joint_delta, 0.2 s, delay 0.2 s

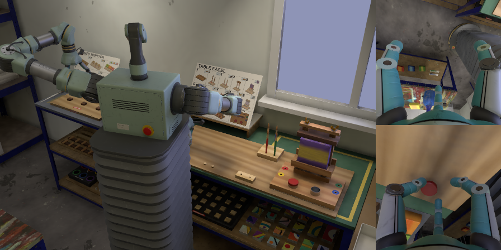R joints 63 16 -92 92 -147 99 64, 442 -21 60, 0 0 -100, -96 28 0, 56, tips 0 -36 147, 31 18 147, -31 18 146. L joints 38 113 -19 126 -102 117 -75, 243 462 440, 0 0 -100, 48 -88 0, 142, tips 0 82 147, 71 -41 147, -71 -41 147. Torso joints 469. Base. Camera -1136 -600 1131, 81 29 -50, 32 -95 -3

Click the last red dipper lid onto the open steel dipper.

R502450500429509483469501t500500500i500500500m500500500 L500500502501501501502500
